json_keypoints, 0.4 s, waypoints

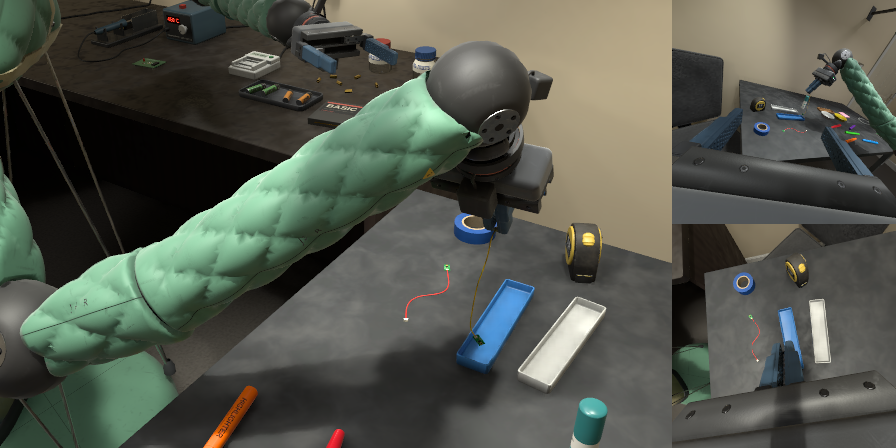R 798 -434 175, 25 43 -87, 86 -51 0, 5. L 665 -6 206, 56 -82 -7, -82 -57 11, 110. Camera 628 -1095 587, -1 85 -53, 100 -1 -2
{"right": {"points": [767.9, -485.6, 279.2, 787.2, -427.9, 175.0, 808.6, -440.6, 174.9]}, "left": {"points": [597.5, 93.3, 215.0, 611.7, -42.4, 213.4, 718.0, 31.2, 199.3]}}

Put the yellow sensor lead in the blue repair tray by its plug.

{"right": {"points": [765.6, -486.6, 264.2, 787.0, -430.2, 160.1, 804.2, -440.4, 160.0]}, "left": {"points": [597.4, 93.4, 214.9, 611.7, -42.3, 213.4, 717.9, 31.3, 199.3]}}
